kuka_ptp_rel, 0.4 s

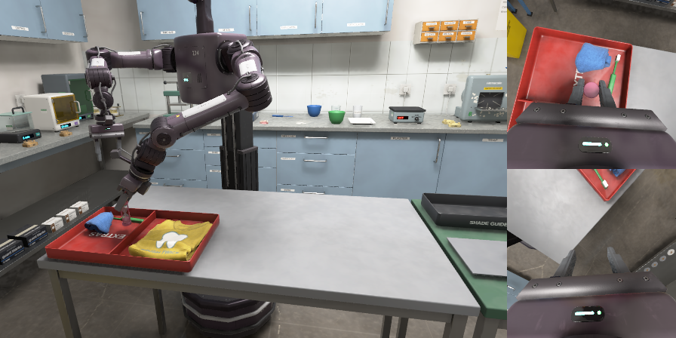R joints 92 32 -104 100 -73 -4 79, 479 -104 187, 7 4 -100, 98 -20 6, 60. L joints 61 49 -86 86 -38 -3 63, 573 149 97, 33 -47 -82, -81 -58 0, 27. Torso joints 831. Base. Camera 975 1063 509, -71 -63 -32, -66 75 -2

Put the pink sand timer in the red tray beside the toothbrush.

R: PTP_REL {A1 0.04, A2 0.01, A3 0.03, A4 0.06, A5 -0.05, A6 0.02, A7 0.05}
L: PTP_REL {A1 -0.74, A2 -0.81, A3 -0.66, A4 -1.41, A5 1.30, A6 0.24, A7 -0.73}
L: GRIP(24.7)
